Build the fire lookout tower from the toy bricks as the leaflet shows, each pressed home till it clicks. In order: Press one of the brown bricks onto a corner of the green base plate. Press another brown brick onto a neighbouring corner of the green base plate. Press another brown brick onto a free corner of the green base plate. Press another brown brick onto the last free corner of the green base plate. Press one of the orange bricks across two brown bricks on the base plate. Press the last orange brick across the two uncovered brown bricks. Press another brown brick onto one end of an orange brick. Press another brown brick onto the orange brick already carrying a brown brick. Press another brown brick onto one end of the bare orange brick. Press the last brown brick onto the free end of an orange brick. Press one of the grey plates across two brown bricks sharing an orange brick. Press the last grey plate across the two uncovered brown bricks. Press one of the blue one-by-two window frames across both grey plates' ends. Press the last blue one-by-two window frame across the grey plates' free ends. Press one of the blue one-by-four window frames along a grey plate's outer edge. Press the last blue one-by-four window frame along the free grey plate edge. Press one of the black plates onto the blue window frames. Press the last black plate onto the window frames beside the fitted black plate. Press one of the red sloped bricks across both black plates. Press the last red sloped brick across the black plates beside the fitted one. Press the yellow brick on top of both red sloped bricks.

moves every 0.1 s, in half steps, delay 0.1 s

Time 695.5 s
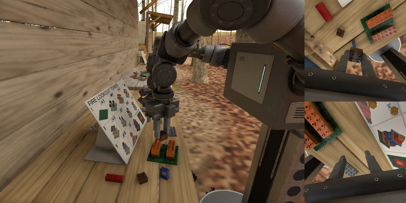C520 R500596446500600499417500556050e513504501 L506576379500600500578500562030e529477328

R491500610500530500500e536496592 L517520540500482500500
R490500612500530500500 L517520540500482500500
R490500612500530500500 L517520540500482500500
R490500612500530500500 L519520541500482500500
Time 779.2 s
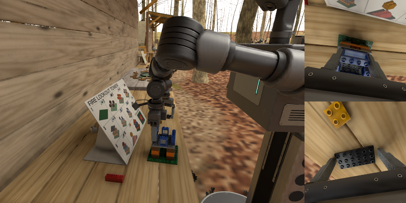C520 R519616507500600500411500545110e549515549 L501596410500600500519500598063e513500356

L502502500
L502502498
L499502496
hold
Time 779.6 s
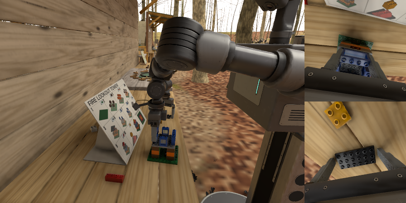C520 R519616507500600500411500545110e549515549 L501596410500600500519500598063e513500356

L496504499
L498506502
L498514502
L500522500
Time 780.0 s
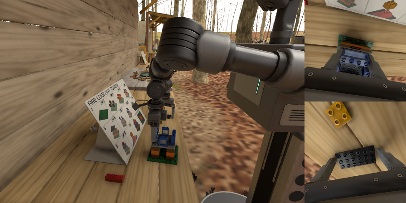C520 R519616506500600500411500545110e549515549 L501596410500600500519500598063e513500356

L500520500
hold
L500510500
L500506500
L500504500
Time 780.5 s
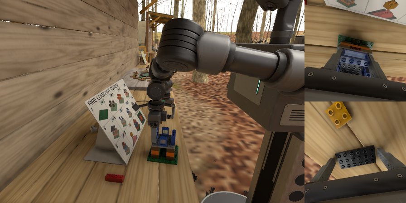C520 R519616506500600500411500545110e549515549 L501597410500600500519500598063e512501356

hold
hold
L500500500
hold
hold
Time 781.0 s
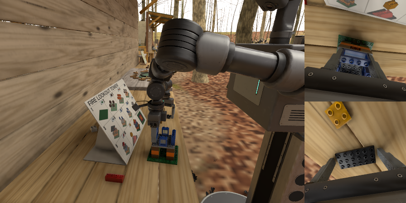C520 R519616506500600500411500545110e549515549 L501597410500600500519500598063e512501356

hold
R500500500502500500460 L500500500500500500510
R500500500502500500460
R500500500500498500460
R500500500500500500460
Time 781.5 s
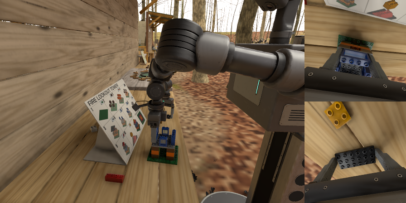C520 R519616506500600501411500545095e548515548 L501597410500600500519500598073e512501356

R500500500500500500490
R500500500500500500490
R499490496500502500490 L500490500
R498468489500508500500 L500468500
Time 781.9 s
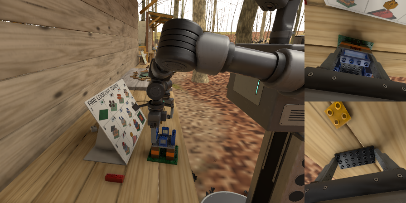C520 R519616507500600501411500545095e549515549 L501597410500600500519500598073e512501356

R495448471500516500500 L499440496
R493444438500528500500 L497416491
R488448408500534500500 L486412475
R484456396500536498500 L465440445
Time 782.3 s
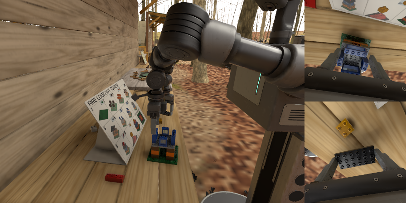C520 R517606498499600500418499557095e546510546 L501583409499600500519500598073e514493354

R483458393500536498500e439468422 L448472419
R483460391500538500500e442466414 L440494406
R483460391500538500500 L438500405
R485460394500536500500 L440502406
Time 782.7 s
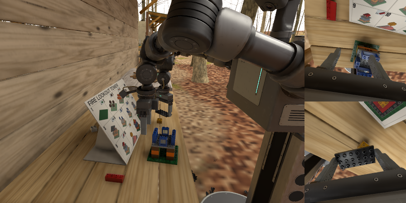C520 R514598476500600501436499576095e534504530 L490578393500600500519500598073e516488342

R485460394500536500500e458466405 L441504408e507498450
R485460394500538500500e467450401 L444504415
R485460392500538500500e473456402 L451502424
R485460392500538500500e477470402 L462502438
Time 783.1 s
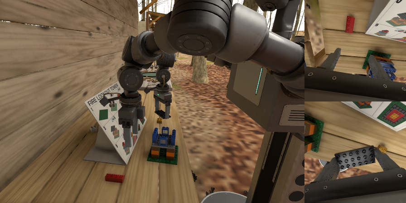C520 R511590455500600501458499591095e525497511 L478579375500600500519500598073e517488332

R485460394500536500500e483478405 L475502459
R483460393500536500500e487480402 L487500481
R485462394498536500500e498466398 L497500495
R483464391498538502500e503468393
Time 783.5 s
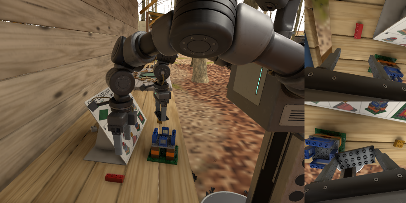C520 R508582433501600501482499598095e521492490 L474579368500600500519500598073e517489328

R484476396500538502500e504484399
R487502404500536500500
R489528427500532500500
R493544460500526502500
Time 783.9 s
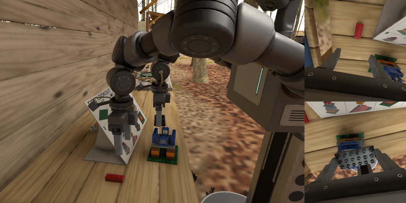C520 R505579412501600501508499600095e522488470 L474579367500600500519500598073e517489328

R497542485500518502500
R500526498
hold
hold
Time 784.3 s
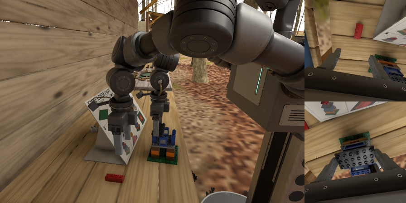C520 R504586409500600501519499598095e520495463 L474579368500600500519500598073e517489328

hold
R502502502500502500500
R501506504
R502510502
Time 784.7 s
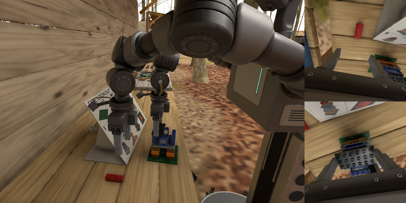C520 R504586409500600501519499598095e520495464 L474579368500600500519500598073e517489328

R500510500
R500508498
R502504498
R502500500
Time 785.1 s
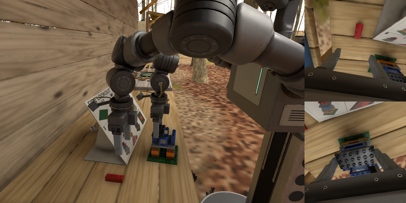C520 R504588409500600501519499598095e520497464 L474579368500600500519500598073e517489328

R502500502
R499500504
R497502504
R498502500
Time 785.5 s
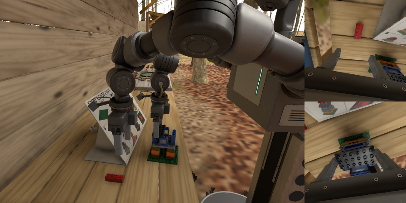C520 R504588409500600501519499598095e520497464 L474579368500600500519500598073e517489328

R498504498
R498514498
R500524500
R502524500
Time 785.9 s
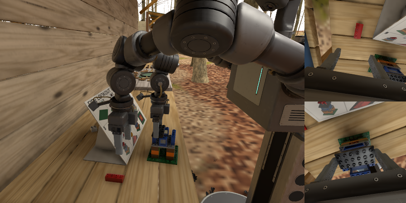C520 R504589409500600501519499598095e520497464 L474579368500600500519500598073e517489328

hold
R502512500
R500506500
hold
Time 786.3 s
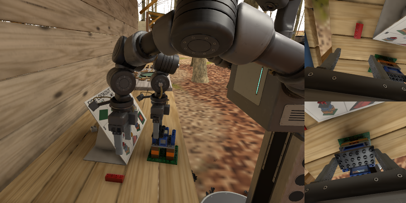C520 R504589409499600501519500598095e520497464 L474579368500600500519500598073e517489328

R500504500
hold
hold
R500500500
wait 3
R500500500500500500515
hold
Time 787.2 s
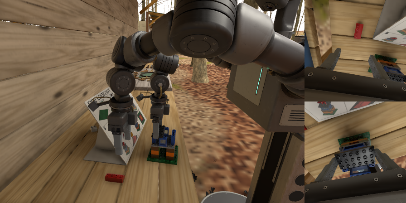C520 R504589409500600500519500598095e520497464 L474579368500600500519500598073e517489328

hold
hold
R502490502
R501468504500498500500
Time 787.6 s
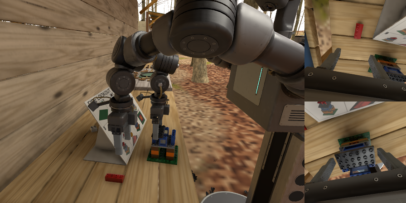C520 R504589409500600500519500598110e520497464 L474579368500600500519500598073e517489328

R504454523500494500500
R507460560500488500500
R512476594500486500500
R512492614498486498500
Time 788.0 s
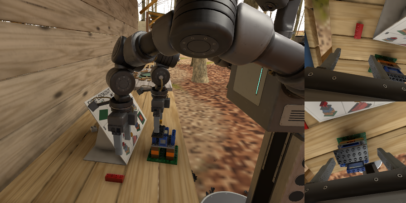C520 R505582414500600501515499599110e520492470 L474579367500600500519500598073e517489328

R514502616498486498500
R514506614500484500500e515494606
R514508614502484500500e522492602
R514510612502486500500
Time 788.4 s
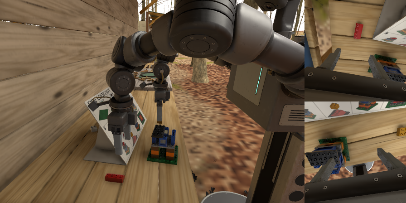C520 R507581438500600500505500600110e522490493 L474579368500600500519500598073e517489328

R514510614500486498500
R512510614500484498500
R512510614500484500500
R514512614500486500500e550504596
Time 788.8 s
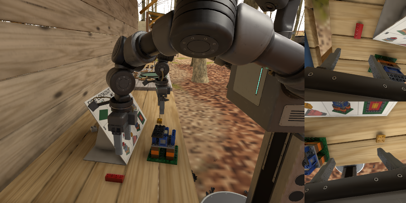C520 R510583461500600500494500600110e528491514 L474579368500600500519500598073e517489328

R514512616500486500500
R514510614502486500500
R512510614502486500500
R512510614500484500500
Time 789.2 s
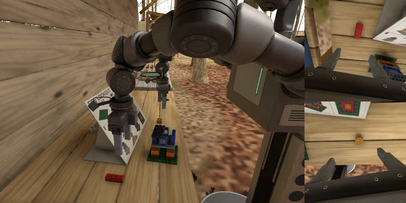C520 R513586484500600500484500599110e539493533 L474579368500600500519500598073e517489328

R514512616500484500500
R514510614500486500500e569512565
R514510614502486500500
R512510614502484500500
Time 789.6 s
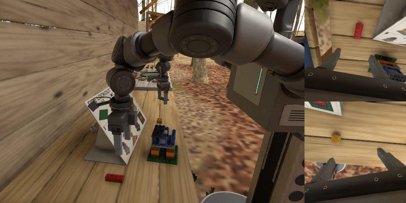C520 R515588507500600499473501596110e553496549 L474579368500600500519500598073e517489328

R512512614502484500500
R512510614500486500500
R514510614500486500500
R514510612502486500500e550514527
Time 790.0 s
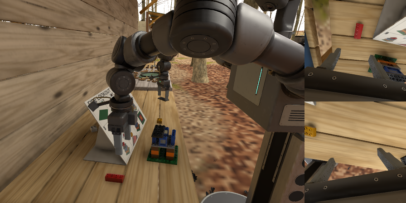C520 R518590530500600500463500593110e567501559 L474579368500600500519500598073e517489328

R512510612502484500500
R512510612502484500500
R514512614500484500500
R512512614502486500500
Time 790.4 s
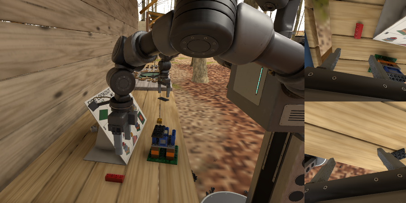C520 R520592553500600500454500589110e577504564 L474579368500600500519500598073e517489328

R512512614502486500500
R512514614502484500500
R511516610502484500500
R510522601502484500500e482524497
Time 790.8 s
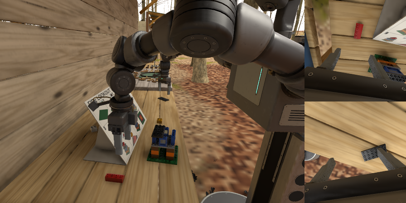C520 R523595577500600499445500583110e580507566 L474579368500600500519500598073e517489328

R507528585502486500500e473530493
R504536556502488500500e477530494
R501534529502492500500e483526495
R500520510
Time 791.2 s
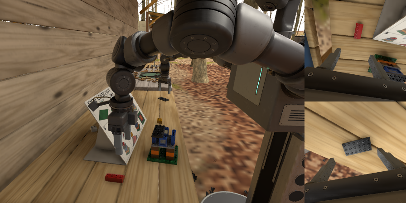C520 R525601594500600500437500578110e576512565 L474579368500600500519500598073e517489328

hold
hold
hold
hold
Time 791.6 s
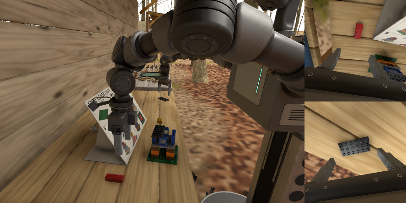C520 R525603595500600500436500577110e575514565 L474579368500600500519500598073e517489328

hold
R500520500
R500538498
R498550500
R498548500
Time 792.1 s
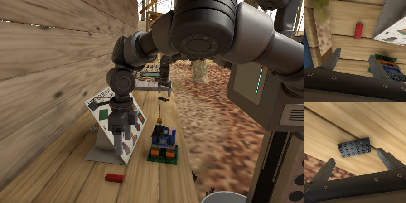C520 R525607595500600500436500577110e574516565 L474579368500600500519500598073e517489328

R500540500e494528497
R502528500
R502514500
hold
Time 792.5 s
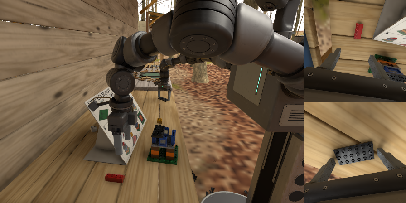C520 R525616595500600500436500577110e572521564 L474579368500600500519500598073e517489328

hold
R500500500500498500460
R500500500500498500460
R500500500500500500460
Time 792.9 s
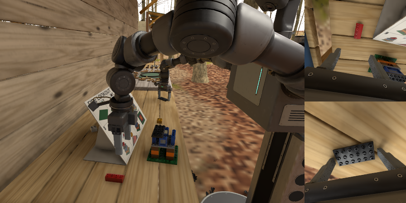C520 R525616595500600500435500576106e572521564 L474579368500600500519500598073e517489328

R500498500500500500460
R500496498500502500490
R500476488500504500490
R499458473500506500490
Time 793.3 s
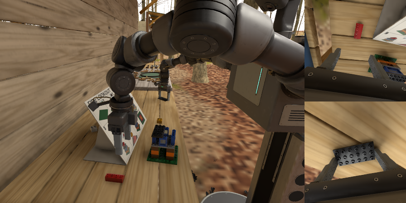C520 R525616595500600500435500576095e572521564 L474579368500600500519500598073e517489328

R497454440500508500500
R498462408498512500500
R498470390498514500500
R496474386498516500500
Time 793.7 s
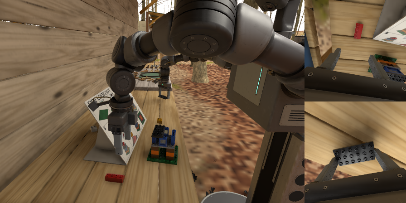C520 R525608584500600501440499580095e579517566 L474579368500600500519500598073e517489328

R496478386500516500500
R495480383498514500500
R497480384498514500500e483486493
R497482384498514498500e468484488
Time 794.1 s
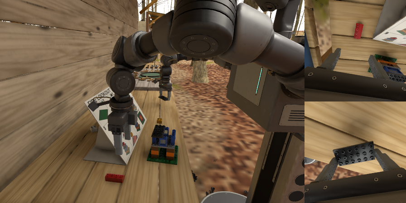C520 R524603561499600501449499586095e581516567 L474579368500600500519500598073e517489328

R497482384498516500500e460476483
R495482383498516500500e453474479
R496482386498514500500e448476474
R497480384498514498500e435468464
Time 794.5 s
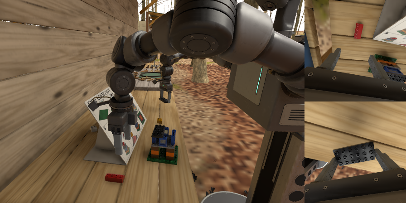C520 R523599538499600500458499591095e574512564 L474579368500600500519500598073e517489328

R497480384498514498500e434466462
R497480384500516500500e427472452
R496482386500516500500e426476448
R496482387498514500500e426476440
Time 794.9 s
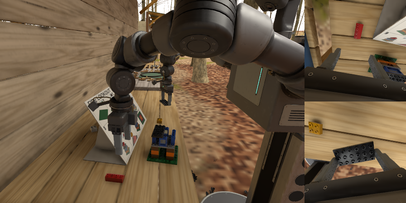C520 R522595515500600500468499595095e560506556 L474579368500600500519500598073e517489328

R496480386498514500500e425464430
R497480384498516500500e426458417
R496480386500516500500e427462410
R496480386500514500500e433472411
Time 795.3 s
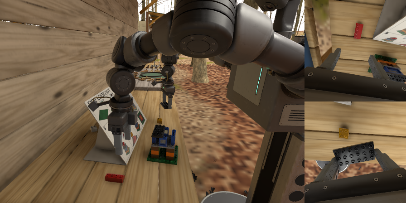C520 R521592492500600500478500598095e545499542 L474579368500600500519500598073e517489328

R496480386498514500500e438478405
R496480386498516500500
R496480386500516500500
R496482386500514500500
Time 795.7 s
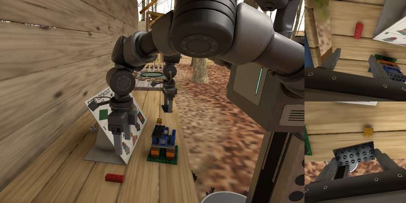C520 R520588469500600500488500599095e532493523 L474579368500600500519500598073e517489328

R496482387500514500500
R496480387498514500500e472484395
R496480386498516500500
R496480386500516500500
